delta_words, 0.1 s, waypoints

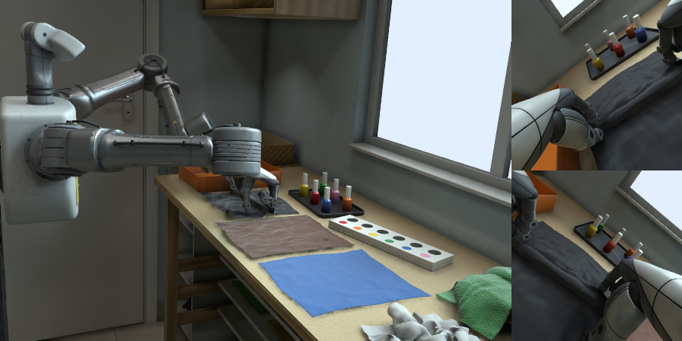R 37 500 1495, -1 100 0, 89 1 45, 38, tips 12 13 134, 16 88 135, 7 47 81, -10 43 72. L -45 501 1662, 0 100 -1, -90 0 -44, 0, tips 20 -57 132, 25 -72 135, 7 -73 134, -11 -70 132. Base. Camera 517, 1 25 97, 100 -5 0

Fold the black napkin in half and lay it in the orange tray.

R down 3 near 1 cw 1 close 6t501504500i500495500m500501499r499500499 L down 4 tipleft 1t500493498i499505499m500500500r500500500 B500500500
